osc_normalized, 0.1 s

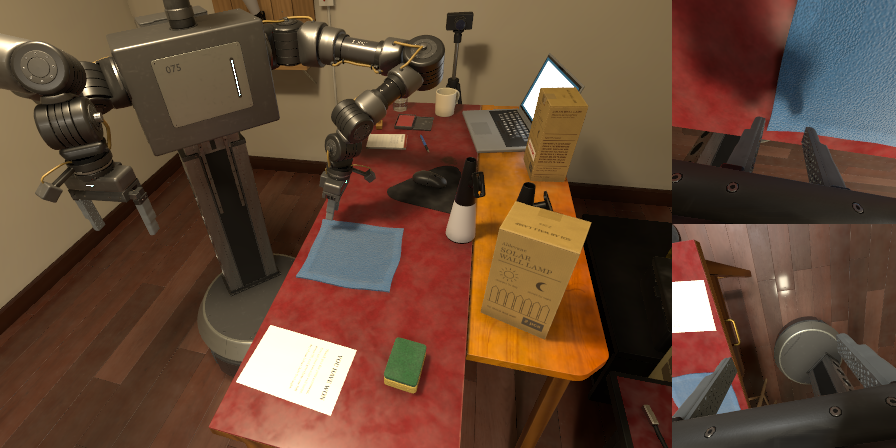R 454 -271 301, 0 0 -100, -64 -77 0, 110. L 343 212 52, -9 -20 -98, 71 -70 7, 42. Camera 1187 -168 757, -70 32 -63, 47 88 -8

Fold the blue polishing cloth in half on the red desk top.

[0.000, 0.000, 0.000, 0.000, 0.000, 0.000, -1.00, -0.005, -0.012, -0.046, 0.000, 0.000, 0.000, 0.24]
